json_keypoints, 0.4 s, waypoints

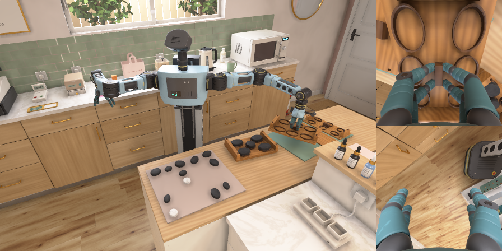R 78 -590 182, 0 0 -100, 0 100 0, 112, tips 19 -66 131, 19 66 131, -19 66 131, -19 -66 131. L 159 723 120, 0 0 -100, 88 -48 0, 9, tips 19 12 131, 19 -14 131, -19 -14 131, -19 12 131. Base. Camera 1431 273 916, -83 -15 -54, -16 99 -4
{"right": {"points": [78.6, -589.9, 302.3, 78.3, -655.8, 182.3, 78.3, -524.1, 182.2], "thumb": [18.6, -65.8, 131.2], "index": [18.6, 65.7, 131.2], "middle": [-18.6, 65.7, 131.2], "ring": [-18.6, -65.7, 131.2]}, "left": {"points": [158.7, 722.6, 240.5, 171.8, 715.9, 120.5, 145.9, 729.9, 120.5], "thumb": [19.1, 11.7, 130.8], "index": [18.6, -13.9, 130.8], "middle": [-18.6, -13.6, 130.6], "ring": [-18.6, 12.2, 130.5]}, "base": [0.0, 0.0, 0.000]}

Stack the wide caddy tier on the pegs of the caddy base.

{"right": {"points": [78.5, -590.4, 302.0, 78.3, -656.1, 181.9, 78.3, -524.4, 182.0]}, "left": {"points": [150.4, 710.6, 242.8, 160.2, 709.4, 122.8, 140.4, 712.4, 122.8], "thumb": [19.0, -8.7, 120.7], "index": [18.6, 16.3, 112.9], "middle": [-18.6, 16.2, 112.7], "ring": [-18.6, -16.1, 113.7]}, "base": [0.1, -0.1, 0.000]}
